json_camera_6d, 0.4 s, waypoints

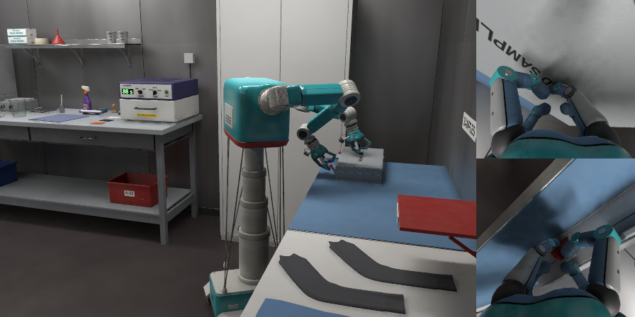R 444 46 2173, 56 82 11, 81 -52 -27, 7, tips 0 0 123, 19 0 91, 0 19 91, -19 0 91. L 626 -23 2267, 35 93 13, -89 28 36, 1, tips 0 -6 119, 20 0 91, 0 -20 91, -19 0 91. Base. Camera 628, -1 -97 -25
{"right": {"position": [0.444, 0.046, 2.173], "rotation": [0.163, -0.244, 0.956, 0.811, -0.519, -0.271], "gripper": 0.007, "thumb": [0.000, 0.000, 0.123], "index": [0.019, 0.000, 0.091], "middle": [0.000, 0.019, 0.091], "ring": [-0.019, 0.000, 0.091]}, "left": {"position": [0.626, -0.023, 2.267], "rotation": [-0.297, 0.237, -0.925, -0.889, 0.284, 0.358], "gripper": 0.001, "thumb": [0.000, -0.006, 0.119], "index": [0.020, 0.000, 0.091], "middle": [0.000, -0.020, 0.091], "ring": [-0.019, 0.000, 0.091]}, "base": [0.000, 0.000, 0.000]}

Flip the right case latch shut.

{"right": {"position": [0.461, 0.032, 2.165], "rotation": [0.163, -0.243, 0.956, 0.811, -0.519, -0.270], "gripper": 0.006, "thumb": [0.000, 0.000, 0.123], "index": [0.019, 0.000, 0.091], "middle": [0.000, 0.020, 0.091], "ring": [-0.019, 0.000, 0.091]}, "left": {"position": [0.622, -0.011, 2.272], "rotation": [-0.294, 0.238, -0.926, -0.898, 0.262, 0.353], "gripper": 0.041, "thumb": [0.000, 0.035, 0.133], "index": [0.020, 0.000, 0.091], "middle": [0.000, -0.020, 0.091], "ring": [-0.019, 0.000, 0.091]}, "base": [0.000, 0.000, 0.000]}
